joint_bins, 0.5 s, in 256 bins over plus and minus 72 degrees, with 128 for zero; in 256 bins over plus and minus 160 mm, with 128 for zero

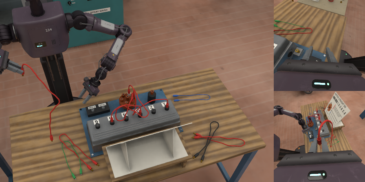R joints 142 50 -109 87 -61 58 -103, 516 -136 594, 15 72 -68, 98 -19 0, 14. L joints 15 65 -33 119 -52 1 -135, 409 126 146, 19 -70 -69, -96 -27 0, 46. Torso joints 800. Base. Camera 1625 47 1590, -61 22 -76, 33 94 1

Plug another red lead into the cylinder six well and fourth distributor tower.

131 137 131 163 125 114 144 0 128 127 128 127 128 128 128 106 129 128 128 128
